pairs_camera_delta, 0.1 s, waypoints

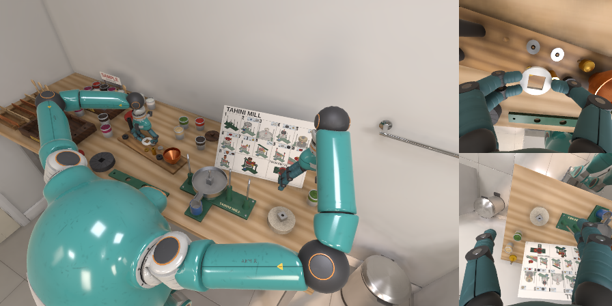R 224 96 732, -2 70 71, -99 -10 7, 126, tips 0 -75 146, 12 74 147, -12 74 147. L -403 -59 1237, -2 69 72, 93 28 -24, 41, tips 0 31 130, 12 -27 131, -12 -27 131. Base. Camera 926, 3 -70 -71

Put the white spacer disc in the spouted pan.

R: position x=+0 y=+0 z=+0 rotation rx=-0.2 ry=+0.2 rz=+0.4 | L: position x=+96 y=+13 z=-91 rotation rx=-0.6 ry=-0.1 rz=+0.3 grip=-15 thumb thumb_x=+0 thumb_y=-5 thumb_z=-2 index index_x=+0 index_y=+3 index_z=-1 middle middle_x=+0 middle_y=+4 middle_z=-1 | base forward=+0 left=+0 turn_left=+0.0
